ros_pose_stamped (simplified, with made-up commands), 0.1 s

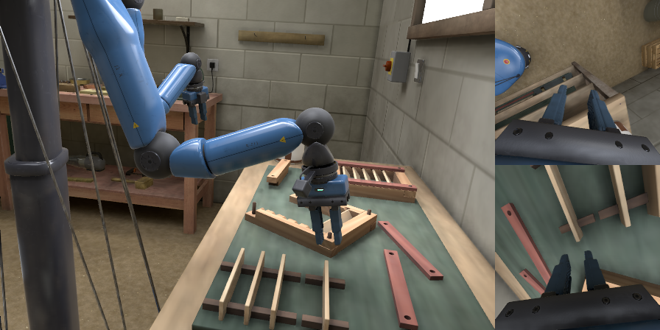R 536 -371 1026, 20 -12 -97, -83 50 -23, 26. L 314 503 1091, 16 19 -97, 76 60 25, 37. Base. Camera 240 -1047 1388, 17 94 -30, 99 -16 6
right_pose: {position: {x: 0.5363, y: -0.3705, z: 1.0255}, orientation: {x: -0.488, y: 0.865, z: -0.102, w: 0.059}}
right_gripper: {position: 0.0256}
left_pose: {position: {x: 0.3138, y: 0.5026, z: 1.0906}, orientation: {x: 0.430, y: 0.894, z: 0.123, w: 0.030}}
left_gripper: {position: 0.0372}
base: {forward: 0.0000, left: 0.0000, turn_left: 0.000}

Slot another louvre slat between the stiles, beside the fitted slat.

right_pose: {position: {x: 0.5183, y: -0.4187, z: 1.0245}, orientation: {x: -0.528, y: 0.847, z: -0.050, w: 0.027}}
left_pose: {position: {x: 0.3140, y: 0.5022, z: 1.0908}, orientation: {x: 0.431, y: 0.894, z: 0.123, w: 0.030}}
base: {forward: 0.0000, left: 0.0001, turn_left: 0.000}
